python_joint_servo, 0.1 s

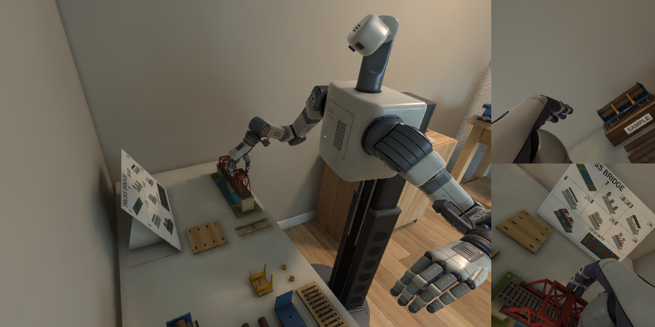R joints 0 42 -11 135 32 -83 24, 421 -234 158, -1 0 -100, 97 23 -1, 50, tips 15 9 125, 24 75 126, 6 74 125, -10 42 56, -22 42 51. L joints -49 5 89 142 94 -56 -25, 208 499 328, 56 14 -82, -79 -21 -58, 96, tips 15 12 123, 21 -106 124, 4 -106 125, -13 -107 122, -28 -104 102. Torso joints 781. Base. Camera 568 729 778, -16 -85 -51, -98 18 1
right.servo_j([0.003, 0.729, -0.193, 2.359, 0.552, -1.447, 0.410])
right.gripper.move(0.050)
right.move_thumb(0.015, 0.009, 0.125)
right.move_index(0.024, 0.075, 0.126)
right.move_middle(0.006, 0.074, 0.125)
right.move_ring(-0.010, 0.042, 0.056)
right.move_little(-0.022, 0.042, 0.051)
left.servo_j([-0.857, 0.089, 1.556, 2.484, 1.640, -0.984, -0.445])
left.gripper.move(0.096)
left.move_thumb(0.015, 0.012, 0.123)
left.move_index(0.021, -0.106, 0.124)
left.move_middle(0.004, -0.106, 0.125)
left.move_ring(-0.013, -0.107, 0.122)
left.move_little(-0.028, -0.104, 0.102)
torso.move(0.781)
base.move(0.000, 0.000, 0.000)

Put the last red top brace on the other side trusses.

right.servo_j([-0.005, 0.727, -0.196, 2.352, 0.544, -1.434, 0.407])
right.gripper.move(0.036)
right.move_thumb(0.016, 0.024, 0.123)
right.move_index(0.023, 0.067, 0.125)
right.move_middle(0.006, 0.067, 0.123)
right.move_ring(-0.011, 0.042, 0.056)
